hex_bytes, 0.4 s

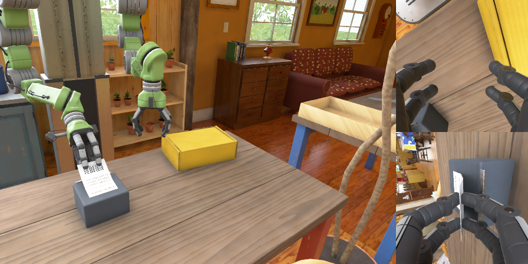R -278 425 665, 51 50 -70, -30 86 40, 0, tips 18 -6 146, 18 5 145, -18 5 145, -18 -7 146. L -135 397 860, 0 100 0, 100 0 6, 66, tips 19 41 147, 18 -41 147, -18 -40 146, -18 41 146. Base. Camera 538, 3 41 91, 100 -7 0

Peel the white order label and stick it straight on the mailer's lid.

8056B07B0800800800FEE80080080080080080080080080080080080080080080080080080079C800800800800800800800800800800800800800800800
